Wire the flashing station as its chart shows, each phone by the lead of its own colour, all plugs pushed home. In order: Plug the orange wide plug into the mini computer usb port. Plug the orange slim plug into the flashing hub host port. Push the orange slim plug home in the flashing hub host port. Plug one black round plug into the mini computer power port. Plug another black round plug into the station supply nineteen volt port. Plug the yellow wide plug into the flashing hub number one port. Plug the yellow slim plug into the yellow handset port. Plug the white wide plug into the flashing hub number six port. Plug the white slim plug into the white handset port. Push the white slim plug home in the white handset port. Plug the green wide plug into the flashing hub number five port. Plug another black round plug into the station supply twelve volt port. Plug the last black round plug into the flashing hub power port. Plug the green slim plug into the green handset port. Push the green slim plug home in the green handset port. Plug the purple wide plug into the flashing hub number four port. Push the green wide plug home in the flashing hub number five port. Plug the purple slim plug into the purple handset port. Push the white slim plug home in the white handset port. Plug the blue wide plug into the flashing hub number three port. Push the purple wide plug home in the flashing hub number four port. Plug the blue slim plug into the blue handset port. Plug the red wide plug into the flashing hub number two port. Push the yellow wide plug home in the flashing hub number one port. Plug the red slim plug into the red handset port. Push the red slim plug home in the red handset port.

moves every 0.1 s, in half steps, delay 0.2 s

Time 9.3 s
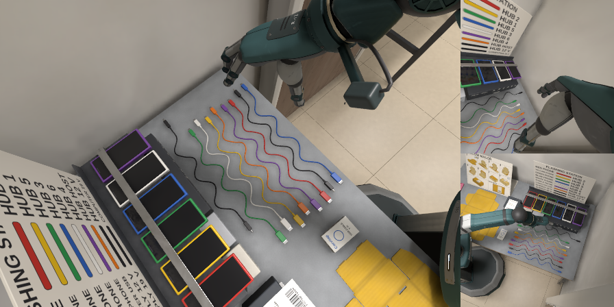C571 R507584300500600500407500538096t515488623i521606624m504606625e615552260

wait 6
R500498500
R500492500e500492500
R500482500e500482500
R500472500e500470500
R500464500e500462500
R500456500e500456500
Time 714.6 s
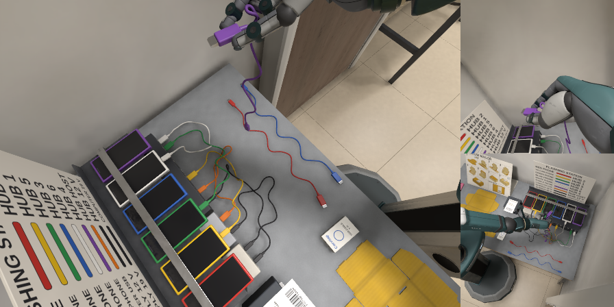C571 R497555302422547459454500589005t514531625i516557627m506545563e619477283

hold
hold
hold
hold
hold
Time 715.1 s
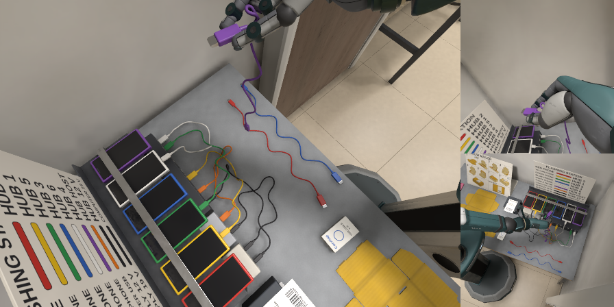C571 R497555302422547459454500589005t514531625i516557627m506545563e619477283

R508528489501498502500
R514558481499496503500
R518576474t501513497i502487496
R516574475498496501500t502512497i502488496
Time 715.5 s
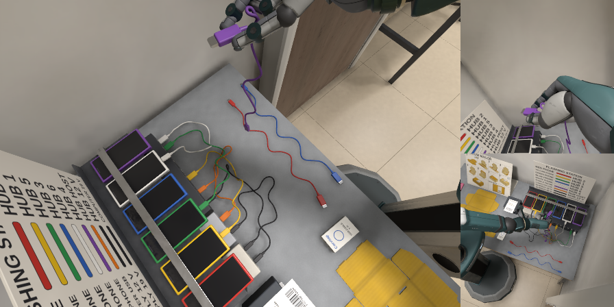C571 R497556301422547459453500589005t514531625i516557627m506545563e618477283

R518572474499496503500
R515572478497496504500t502512497i502487496
R507574487
R494574501498500501500
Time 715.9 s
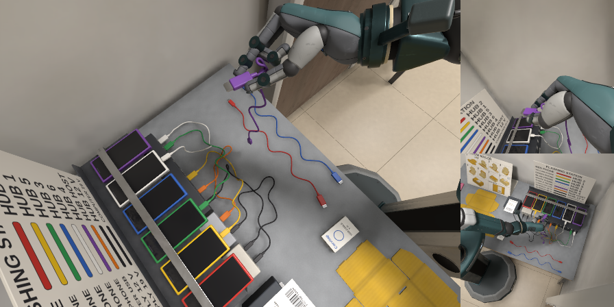C571 R501571296422545457451500587005t514531625i516557627m506545563e609480284

R481570520498504501500
R472564532500506500500
R467558539500506500500
R467554543500508500500
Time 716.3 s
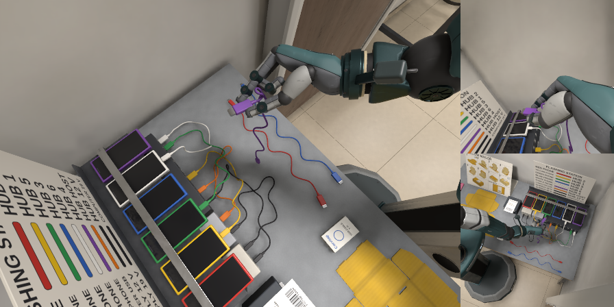C571 R500586296422544456451500587005t514531625i516557627m506545563e594486287

R466552546500508500500t502513497
R466552546500508500500
R464552547500506500500
R464554547500506500500t502515496i503485495
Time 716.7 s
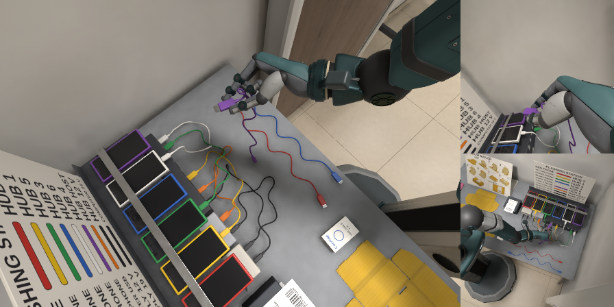C571 R493598304420544460456500590005t514531625i516557627m506545563e581496292

R468554545500506500500t502516495i503483494
R469556544500506500500t502518494i503481493
R469558542500506500500t503519494i502480493
R469560542500506500500t503518495i502482494
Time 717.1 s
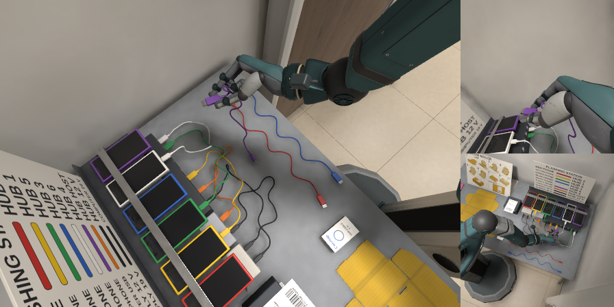C571 R485609313418544464460500591004t514532625i517557627m506545563e572506297

R469560542t504518495i502481493
R469558540502504499500t504519494i503480492
R470560537500504500500t504520494
R471562534500504500500
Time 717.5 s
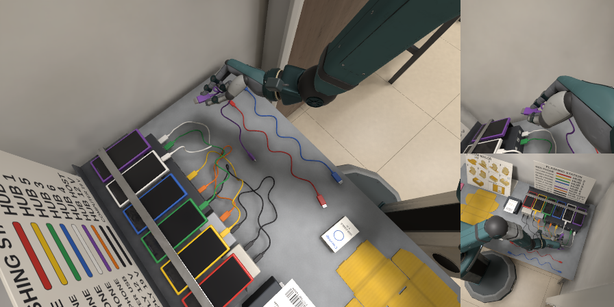C571 R478621321417544467463500593002t513533625i518555627m506545563e564519302

R469566531
R470566528500502500500
R470566528500502500500
R472560529500502500500
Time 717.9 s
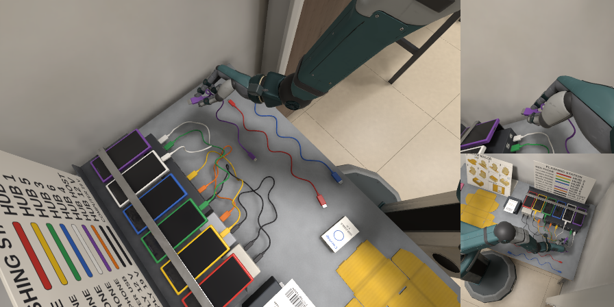C571 R472634327416544469465500594002t512532625i516554626m506545563e559532306

R484538520
hold
R502500504
Rt505517495i503484494
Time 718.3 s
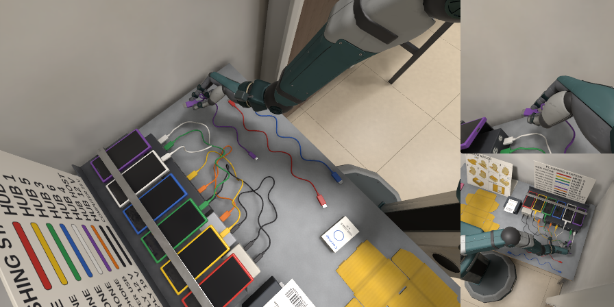C571 R466646332416544470466500594003t512532625i516555626m506545563e556545308

Rt504513496i502488496
hold
hold
hold
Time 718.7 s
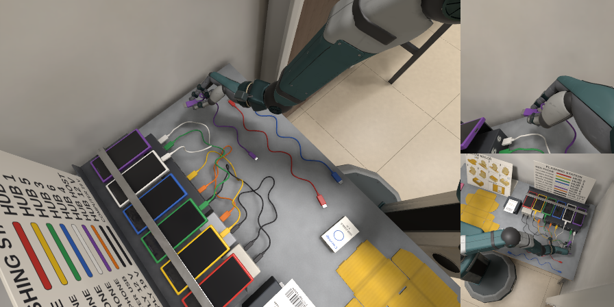C571 R466646332415544470467500594004t512531625i516556627m506545563e556546309

hold
hold
hold
hold
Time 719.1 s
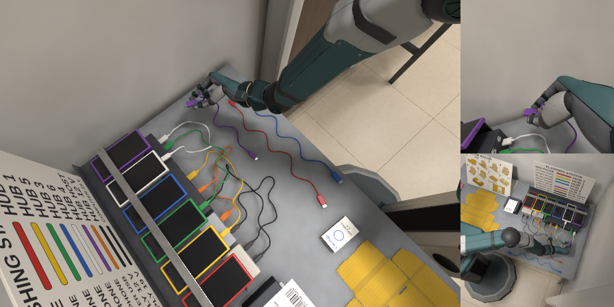C571 R466646332415544470467500594005t513531625i516556627m506545563e556546309

hold
hold
hold
hold
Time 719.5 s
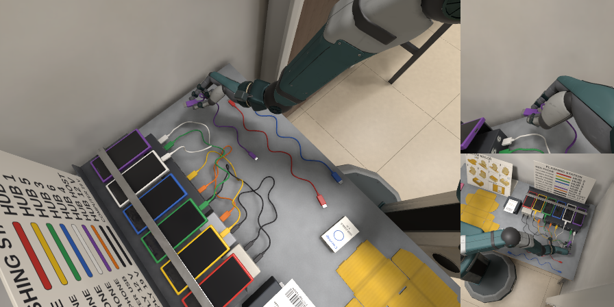C571 R466646332415544470467500594005t513531625i516556627m506545563e556546309

hold
hold
hold
hold
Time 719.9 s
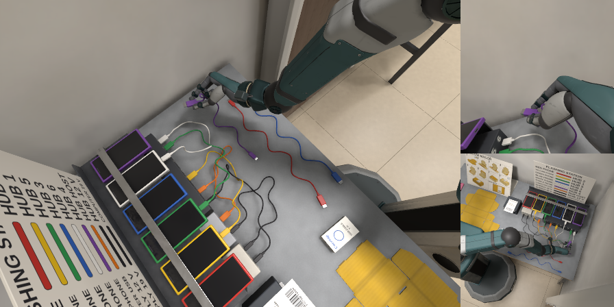C571 R466646332415544470467500594005t513531625i516556627m506545563e556546309

hold
hold
hold
hold
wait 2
